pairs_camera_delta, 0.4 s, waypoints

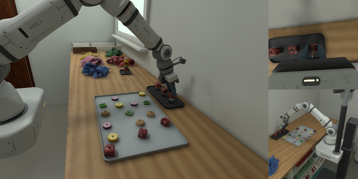R 197 15 814, 32 81 48, 30 40 -87, 30. Base. Camera 412, 4 -91 -42

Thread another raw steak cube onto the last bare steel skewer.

position x=+0 y=+6 z=+4 rotation rx=+0.3 ry=+0.1 rz=-0.2 grip=+16 | base forward=+0 left=+0 turn_left=+0.0
